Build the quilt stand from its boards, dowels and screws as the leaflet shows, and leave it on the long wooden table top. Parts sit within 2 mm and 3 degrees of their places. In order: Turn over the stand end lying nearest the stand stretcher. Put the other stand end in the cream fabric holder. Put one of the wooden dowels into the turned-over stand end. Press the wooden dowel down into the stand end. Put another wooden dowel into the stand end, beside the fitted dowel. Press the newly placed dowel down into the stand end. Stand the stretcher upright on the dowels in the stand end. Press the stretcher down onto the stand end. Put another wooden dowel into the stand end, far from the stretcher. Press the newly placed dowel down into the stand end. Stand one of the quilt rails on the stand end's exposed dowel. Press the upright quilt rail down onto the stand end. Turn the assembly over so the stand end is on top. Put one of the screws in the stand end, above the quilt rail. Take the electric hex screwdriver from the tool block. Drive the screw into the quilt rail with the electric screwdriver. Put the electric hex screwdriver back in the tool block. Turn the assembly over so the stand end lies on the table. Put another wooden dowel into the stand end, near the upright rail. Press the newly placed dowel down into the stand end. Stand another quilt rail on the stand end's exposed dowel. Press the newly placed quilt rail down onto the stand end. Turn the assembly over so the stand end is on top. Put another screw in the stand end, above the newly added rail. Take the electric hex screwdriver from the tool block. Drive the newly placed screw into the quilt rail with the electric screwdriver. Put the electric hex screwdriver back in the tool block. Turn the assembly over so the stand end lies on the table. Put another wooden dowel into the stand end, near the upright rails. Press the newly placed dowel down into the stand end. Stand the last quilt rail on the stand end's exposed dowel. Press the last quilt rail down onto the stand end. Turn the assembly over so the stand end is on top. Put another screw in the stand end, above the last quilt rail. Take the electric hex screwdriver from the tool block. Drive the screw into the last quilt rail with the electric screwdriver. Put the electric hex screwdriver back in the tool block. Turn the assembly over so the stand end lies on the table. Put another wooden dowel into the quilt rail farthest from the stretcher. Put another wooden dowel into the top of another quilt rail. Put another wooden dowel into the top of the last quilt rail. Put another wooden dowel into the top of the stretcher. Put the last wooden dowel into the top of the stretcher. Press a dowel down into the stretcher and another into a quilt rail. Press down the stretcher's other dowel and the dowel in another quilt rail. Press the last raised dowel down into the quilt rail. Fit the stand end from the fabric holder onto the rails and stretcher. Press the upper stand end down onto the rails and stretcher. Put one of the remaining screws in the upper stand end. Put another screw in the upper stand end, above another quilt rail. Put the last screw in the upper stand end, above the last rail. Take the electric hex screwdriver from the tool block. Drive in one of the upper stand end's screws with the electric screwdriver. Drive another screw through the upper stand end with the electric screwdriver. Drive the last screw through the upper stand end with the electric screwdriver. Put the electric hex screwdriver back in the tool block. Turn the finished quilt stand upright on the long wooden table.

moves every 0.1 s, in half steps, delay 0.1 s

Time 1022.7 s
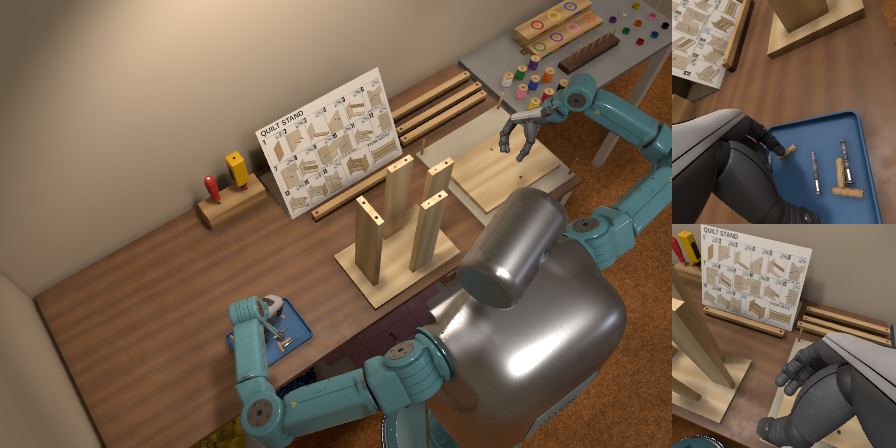C559 R610811490476582448450536579038t515520624i521574625m504573625e694784458 L456880401494598480469479407049t515497625i515410626m506456575e467810322

L500476502
hold
hold
hold
L501510514508502497500t500497497i500505493
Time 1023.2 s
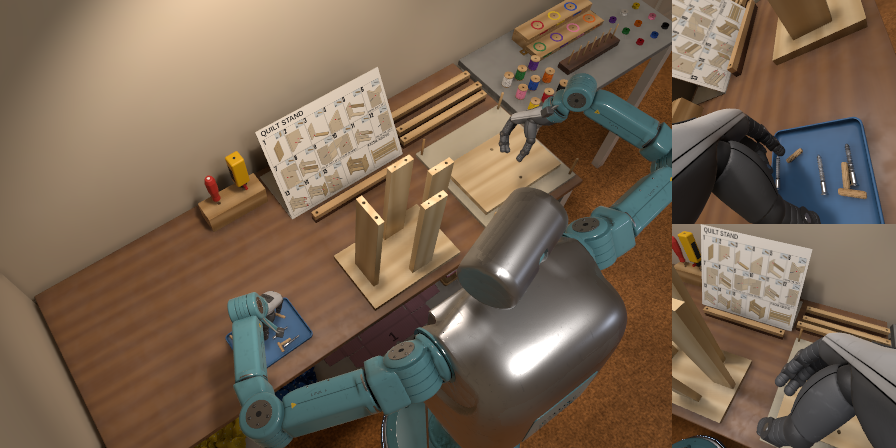C559 R610811490476582448450536579038t515520624i521574625m504573625e694784458 L456877401494598480469479407049t515497625i515410626m506456575e467809322

L502522528514504495500t500492490i500510484
L503534540521506494500t500489483i501510483
L502536544523506492500t500491485i501509489
L501530536521504494500t501490491i502510496
